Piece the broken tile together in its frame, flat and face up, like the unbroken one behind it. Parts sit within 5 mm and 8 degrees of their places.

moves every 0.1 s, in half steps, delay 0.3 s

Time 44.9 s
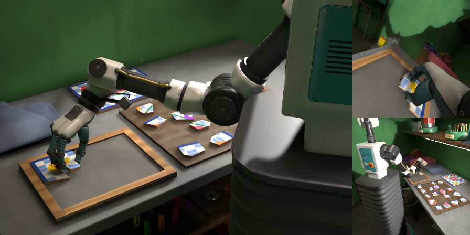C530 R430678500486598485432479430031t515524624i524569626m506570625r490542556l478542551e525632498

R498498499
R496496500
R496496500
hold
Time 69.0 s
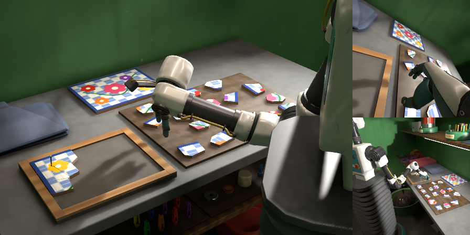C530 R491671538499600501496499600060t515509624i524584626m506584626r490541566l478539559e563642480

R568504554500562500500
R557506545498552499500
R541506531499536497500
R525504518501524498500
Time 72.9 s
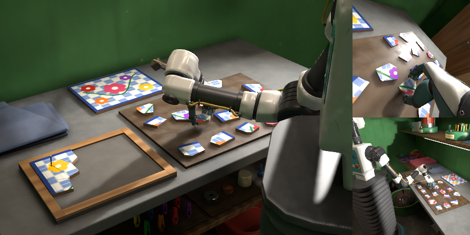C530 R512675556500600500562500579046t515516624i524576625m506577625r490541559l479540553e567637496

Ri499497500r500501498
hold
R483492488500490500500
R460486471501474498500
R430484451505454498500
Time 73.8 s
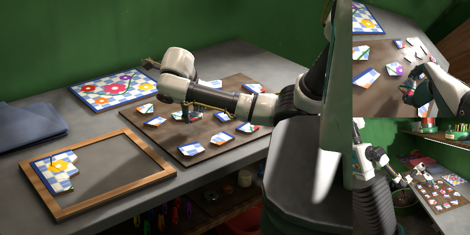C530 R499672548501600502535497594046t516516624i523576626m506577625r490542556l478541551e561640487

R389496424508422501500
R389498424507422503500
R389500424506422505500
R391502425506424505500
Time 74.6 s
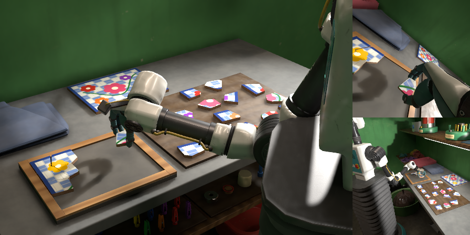C530 R452672516492599510432487573046t515516624i524576625m506577625r490542556l478541551e546640463

R460508471500470504500
R479506484499484502500
hold
hold
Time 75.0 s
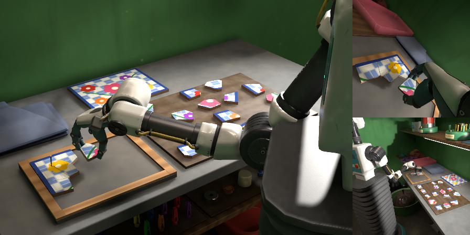C530 R439674507485599509414483547046t515516624i524576625m506577625r489543555l478542550e540637462

hold
hold
hold
Rt501510499i500497500
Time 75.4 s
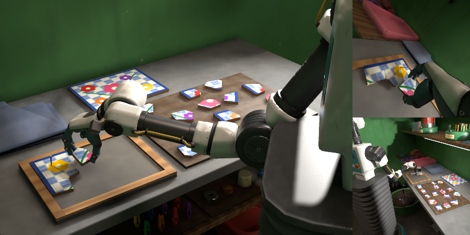C530 R437674506484598508412483543046t515516624i524576625m506577625r489543555l478542550e540637462

R503496497
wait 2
R502498496
R500504496
R499510493500502500500
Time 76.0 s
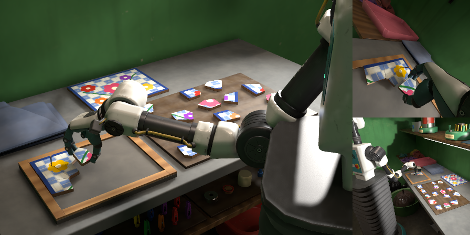C530 R437674506484598508412483543046t515516624i524576625m506577625r489543555l478542550e540637462

R499514493
R502516496
R503510499
R503506499
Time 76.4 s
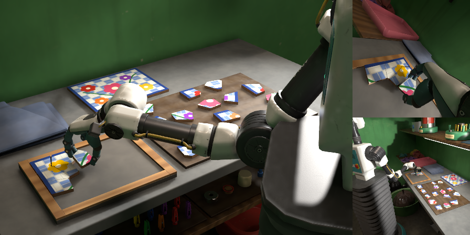C530 R437677505485599507412483544046t515516624i524576625m506577625r489543555l478542550e540637462

R501502498
R498498499
R496496500
R496496500
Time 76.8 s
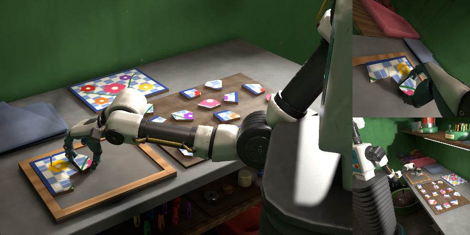C530 R437679505485599507412483544046t515516624i524576625m506577625r489543555l478542550e540637462

hold
hold
hold
R501498498t501505500i500498500m500497500
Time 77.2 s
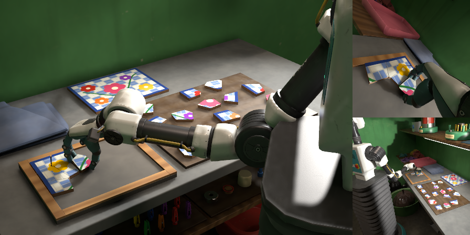C530 R436679506485599507412483544046t515516624i524576625m506577625r489543555l478542550e539636462

R499498497t500499500i500499500m500499500
Rt500498500i500502500m500502500
Rt500496500i500504500m500504500
Rt500496500i500505500m500505500
Rt500496500m500503500
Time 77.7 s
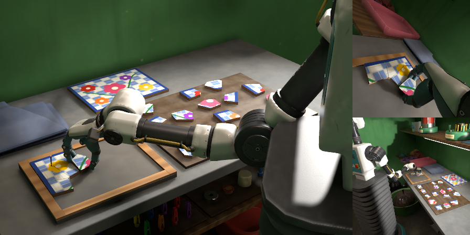C530 R436679506485599508412483544048t515515624i524577626m506578626r489543555l478542550e539636462

Rt500495500
hold
Rt500495500
hold
Rt501495500
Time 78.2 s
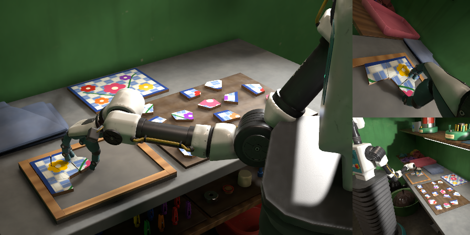C530 R436679506485599507412483544056t515512624i524581626m506583626r489543555l478542550e539636462

R503494497
R503486497
R501474498t500498500
R498464499498500495500t500502500i500501500r500498504l501498504
R497458501492500483500t499503500r500499503l501497504
R497466501489500480500r500498507l500499504
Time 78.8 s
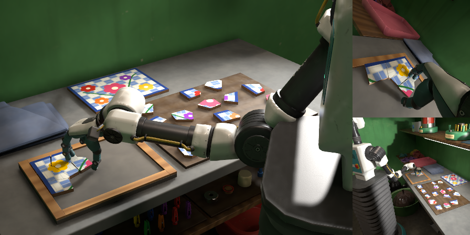C530 R436677506485599507412483544060t516508624i524581626m506583626r489543555l478542550e539636462

R498480499r500499504l500499502
Rt500501500l500500502
Rr500500502
Rl501500502
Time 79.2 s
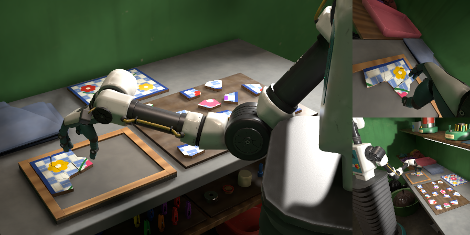C530 R435671506495600502411494545057t515510624i524582626m506583626r490541562l478540555e533632464

R507496499t500497500i499504500m500503500r500500502
R529492504500506500500r500500502l501500502
R555486514499514497500r500500502
R587486521499522497500i500501500l500500502
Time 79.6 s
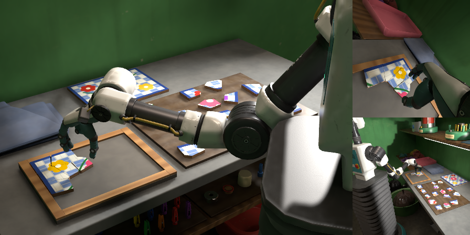C530 R437671506495600502411495545060t515510624i524584626m506584626r490540564l478539557e534633464

R610490527499526497500
R623496529499528497500
R625498529499528497500
R622502530499528497500
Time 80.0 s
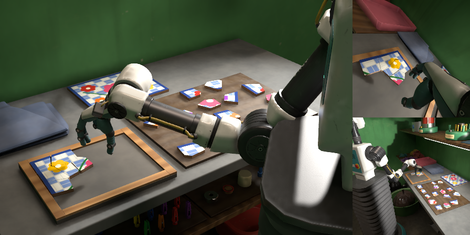C530 R453669510496600502418496557063t515508624i523586626m506586626r490540566l478539559e546639464

R622504530499528497500
R622506530497530497500
R620508530497528497500
R605510525499524497500
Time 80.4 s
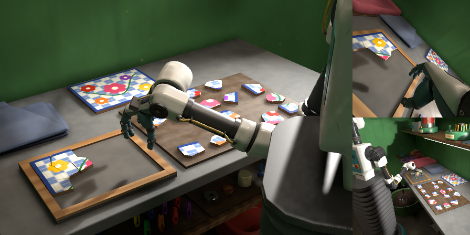C530 R478670517498600502431497572063t515508624i523586626m506586626r490540566l478539559e567645468

R585510520499520497500
R557510514499516497500
R533510508
R514506502501504498500
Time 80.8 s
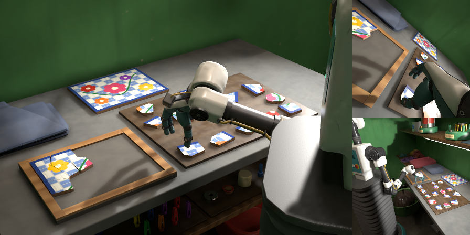C530 R502673524499600500446500584063t515508624i523586626m506586626r490540566l478539559e588645476

R504500500
hold
hold
hold
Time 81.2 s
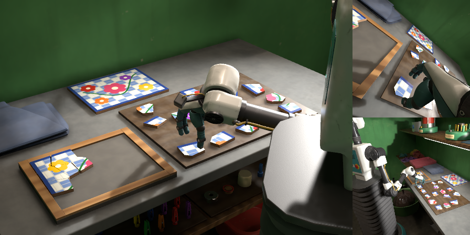C530 R506674524500600500449500586063t515508624i523586626m506586626r490540566l478539559e593644478

hold
R496498498
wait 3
R498520499
R496540498
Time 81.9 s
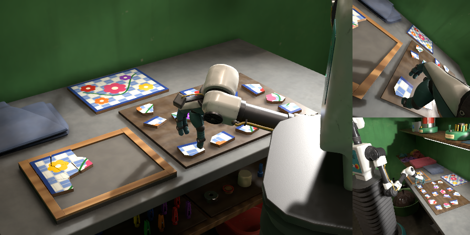C530 R505674524500600500449500586063t515508624i523586626m506586626r490540566l478539559e592644478

R499540497
R499526497
R499512497
hold
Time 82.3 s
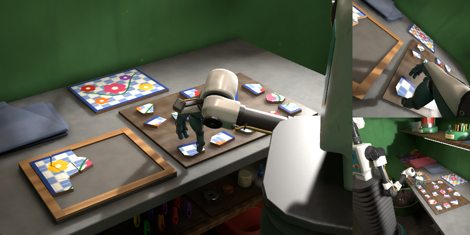C530 R505680525500600500449500586063t515508624i523586626m506586626r490540566l478539559e592644476

Rm500501500
hold
hold
hold
Rt500508500i500494500m500493500
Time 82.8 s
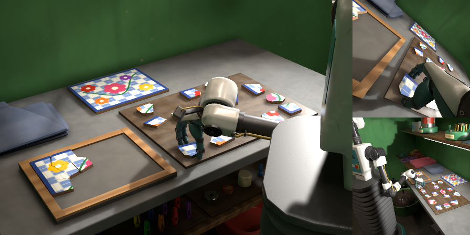C530 R505682524500600500449500586063t515508624i523586626m506586625r490540566l478539559e592644475

Rt500512500i500489500m500488500
Rt500512500i500489500m500488500
Rt501500500i500501500m500501500
Rt501505499i500500499m500501499r500500499l501500499
Rt501509499i500498499m500500499r500500497l501500497
Rt500508499m500498499
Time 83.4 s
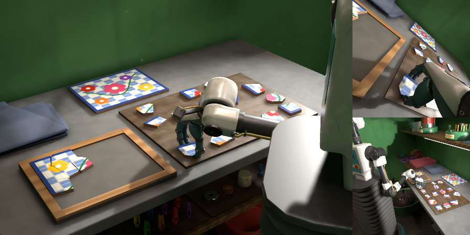C530 R505682524500600500449500586052t515513625i524581626m506579626r490540566l478539559e592644475

R498494499t500508499i499494500m500495499r500500497l501500497
R498486499r500500497l501501498
R498476499i499494500l501501498
R499470497r500500497l500500498
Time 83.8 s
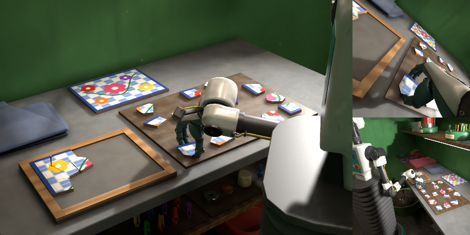C530 R505682524500600500449500586051t515515624i524581625m506580625r490540563l479539556e592644475

R499466497
R501466498r500501497l500500498
R500478500
R498490499
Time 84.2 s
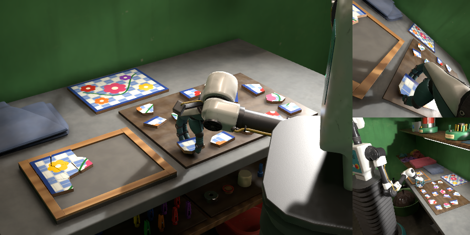C530 R505676524500600500449500586050t515514624i523580625m506579625r490540559l479540554e592644477

Rt501509500r500501498l500501499
hold
hold
R482494496500498500500
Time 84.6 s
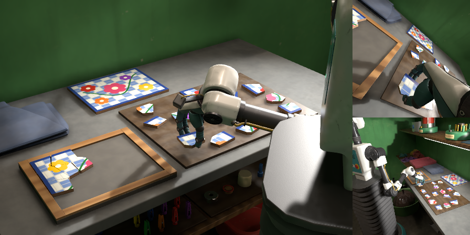C530 R505674525500600500449500586050t515514624i523580625m506579625r490541557l479540552e592644478

R456486496r500501499l500501499
R424484494504496502500
R396486493505494502500
R381492493505492502500
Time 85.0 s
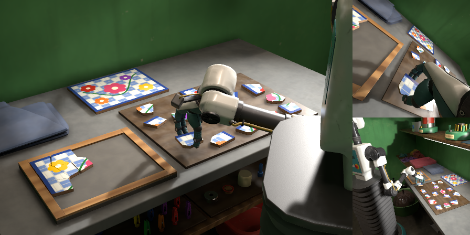C530 R499673524500600500448500585050t515514625i523580625m506579625r490542556l478542551e587645477

R374492492505492504500
R379496492505492504500
R381498493505492504500
R379500492505492504500
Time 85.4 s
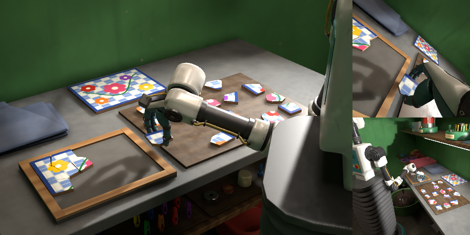C530 R477672523498600503444496583050t515514625i523580625m506579625r490543556l478542551e563645470

R379502492505492504500
R392504491505494504500
R409506492503494503500
R434506495503496503500
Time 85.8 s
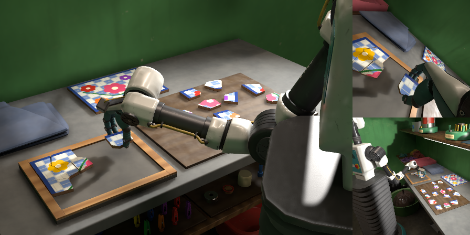C530 R452673522496600506439493579050t515514625i523580625m506579625r490543556l478542551e542637468

R462506496
R484506497
R495502498
hold
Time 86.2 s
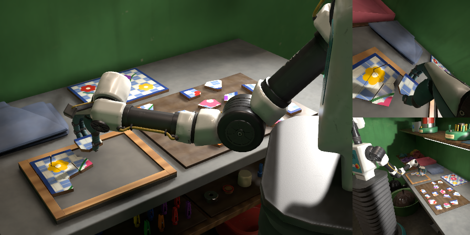C530 R437674521495600508437491577050t515514625i523580625m506579625r490543556l478542551e530629468

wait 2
R503496499500498500500t500509499m500497500
hold
R503500499
R503506499
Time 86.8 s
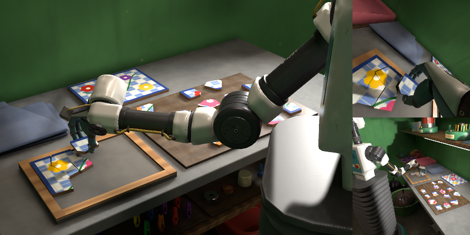C530 R436675521494600508437490577050t515514625i523580625m506579625r490543556l478542551e529629468

R503514499
R503514499
R503510499
R501504498
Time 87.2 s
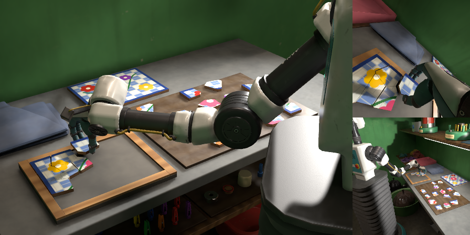C530 R436677521494600507436491577050t515515625i523580625m506579625r490543556l478542551e529629468

R499502497
R497498497
R496496494
R496496494
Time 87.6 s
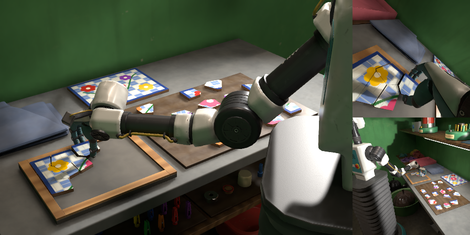C530 R436680521494600507436491577050t515515625i523580625m506579625r490543556l478542551e529629469

hold
hold
hold
hold
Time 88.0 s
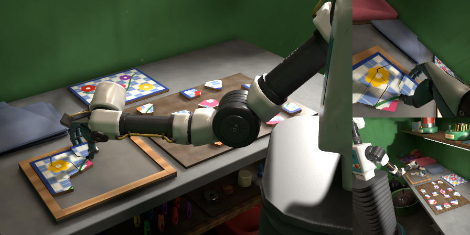C530 R435680521494600507436490577050t515515625i523580625m506579625r490543556l478542551e528628469

hold
R503494497
hold
hold
R502496496
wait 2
Ri500495500
R501496498t500504500i500498500m500498500
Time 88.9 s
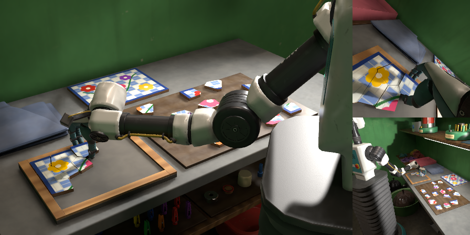C530 R435680520494600507436491577050t515515625i523580625m506579625r490543556l478542551e528628468

R501498498t500499500i500501500m500501500
Rt500497500i500502500m500502500
R501496498t500496500i500504500m500505500
R501492498t500496500i500504500
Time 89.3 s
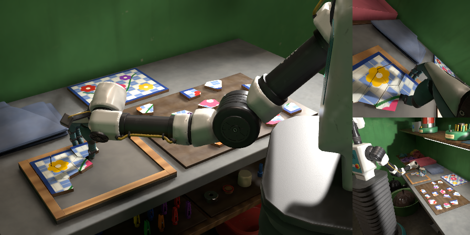C530 R435680520494600507436491577052t514514625i524581626m506580626r490543556l478542551e528628468

R501488498t500496500i500501500r500500501l500500501
R502478496t500498500r500500503l500498504
R502470496i500499500r500497505l501497504
R501462498495500496500t501500500r500498506l501499503
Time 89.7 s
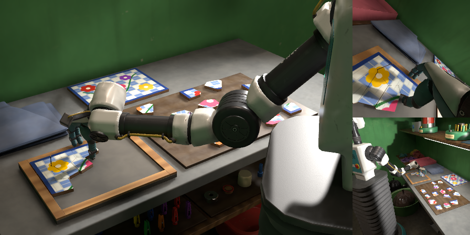C530 R435679520494600507436491577060t514509625i524585626m506584626r490543556l478542551e528628468

R500458500490500493500r500499503l500500502
R500468500492500494500r500500502l500500502
Rr500500502
Rl500500502
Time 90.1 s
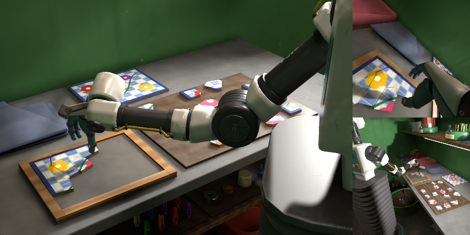C530 R435671520497600503436496577061t515509625i524584626m506584626r490540562l478540555e527627469

Rr500500502
Rr500500502l500500502
R514494508500494500500t500496500i500505500m500504500r500500502
R535488524500484500500l501499502
R563486546498470499500
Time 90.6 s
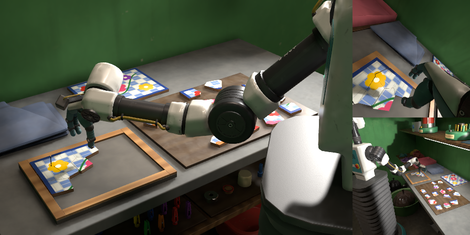C530 R435671520498600502436497577061t515509625i524584626m506584626r490540565l478540558e526626470

R590490564498456499500
R605494575498448499500
R606496578498444499500
R601496573500446500500
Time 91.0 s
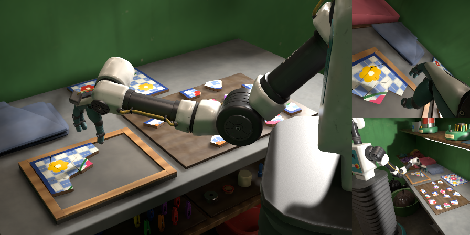C530 R444670527498600501425498566068t515505625i524589626m507588626r490540566l479539560e538633479

R600498571500448500500
R600500571499448497500
R597502572499450497500
R595504571498452499500
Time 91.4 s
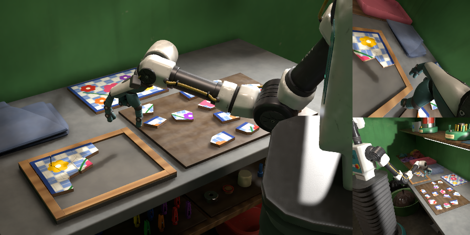C530 R465670544498600501405498533069t515505625i524589626m506588626r490540566l479539560e562632502

R594506568498454499500
R582506561498458499500
R568506550500464500500
R547506532500474500500
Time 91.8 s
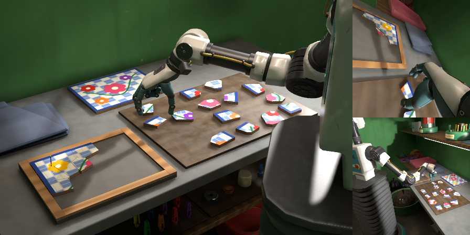C530 R488672561499600500400500493069t515505625i524589626m506588626r490540566l479539560e579619520

R531508518500484500500
R517506510500492500500
hold
hold
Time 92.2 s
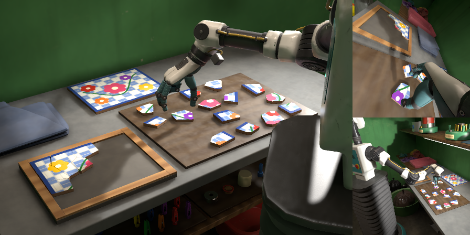C530 R499674569499600500404499473069t515505625i524589626m506588626r490540566l479539560e581612526

R502496496
hold
R501500498
R501518498
R500536496
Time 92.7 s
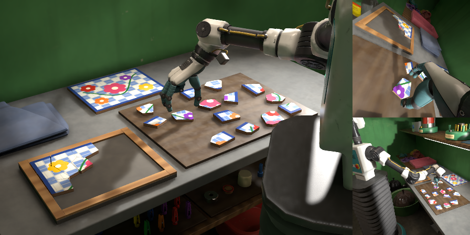C530 R500674570499600500404499472069t515505625i524589626m506588626r490540566l479539560e580612526

R501536494
R500526496
hold
hold
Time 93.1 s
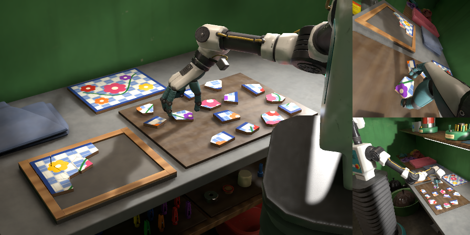C530 R500680570499600500404499472069t515505625i524589626m506588626r490540566l479539560e578614524

Rm500501500
R501498498
hold
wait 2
R500498496499500497500t500505500i500498500m500497500r500500499l500500499
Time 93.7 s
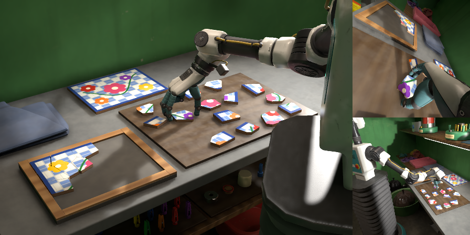C530 R500682570499600500404499472069t515505625i524589626m507589625r490540566l479539560e576615523

Rt500508500i500497500m500495500r500500497l501500497
R501494498i500496500
R501490498t500506500i500496500m500494500r500500497l501500497
R501482498t500506500i500495500m500494500r500500497l500500497
R499472497t500506499m500494499
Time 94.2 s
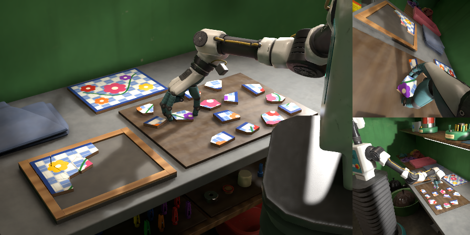C530 R500682570500600500404500472060t515511625i524586626m507585625r490540564l479539557e576615523

R501464498t500507499i500496500m500494499r500500497l500500498
R502462496t500508499r500500497l500501498
R502470496i500496499m500494499l500501498
Rt500509499r499501498l500501498
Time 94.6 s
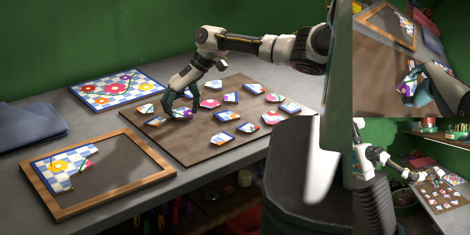C530 R500677570500600500404500472056t515512624i524582626m507583625r491540560l479539554e578614525

hold
hold
Rr500501499l500501499
hold
